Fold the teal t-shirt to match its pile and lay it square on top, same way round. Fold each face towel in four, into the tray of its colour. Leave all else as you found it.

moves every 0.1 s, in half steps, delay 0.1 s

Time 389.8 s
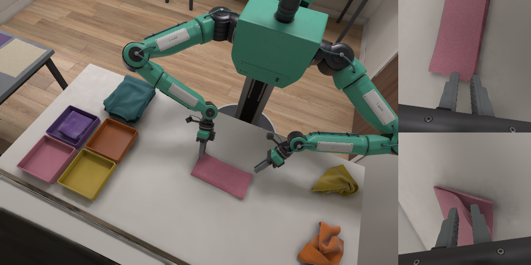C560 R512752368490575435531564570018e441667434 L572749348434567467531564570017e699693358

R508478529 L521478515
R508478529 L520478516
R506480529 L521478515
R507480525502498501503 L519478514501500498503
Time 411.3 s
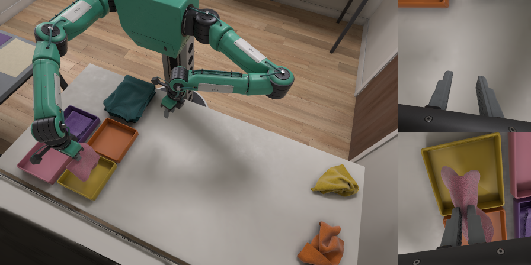C560 R387718343500600500409500540009e369653435 L473718400476597495551517584034e579666405

R492522498497500497500
R491524502
R493524502497500497500
R496526501
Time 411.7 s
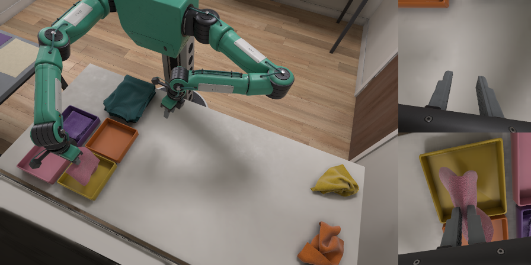C560 R386723342502600499409502540009e368656435 L473718400476597495551517584034e579666405

R494524500499500498500
R494524500499500496500
R491522502497500495500
R484520506496500493500
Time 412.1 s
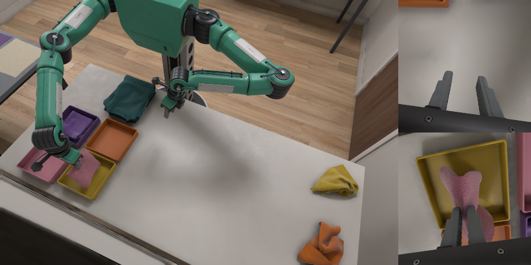C560 R385729342505600498409505541009e368660435 L473718400476597495551517584034e579666405

R474516509496500493500
R469514512497500491500
R469514512497500491500
R469514512495500490500
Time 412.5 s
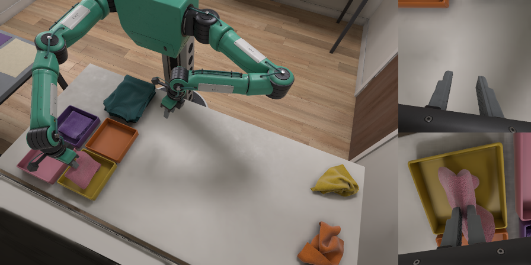C560 R378733343511599495409512540009e360662437 L473718400476597495551517584034e579666405

R470514510495500490500
R466510515497500491500e474506511 Le501502498
R463506518496500493500
R461502520496500493500
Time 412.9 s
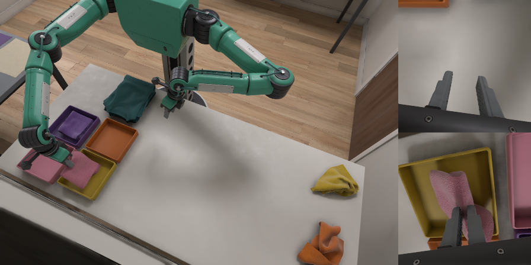C560 R372735345516598493410518540009e352662441 L473718400476597495551517584034e579667405

R463502518496500493500
R477502514
hold
R499498502501500498500
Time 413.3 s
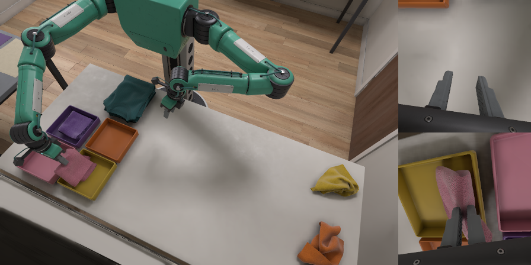C560 R367736347519598491411521540009e347663444 L473718400476597495551517584034e579667405

hold
R499498504
hold
R496498505
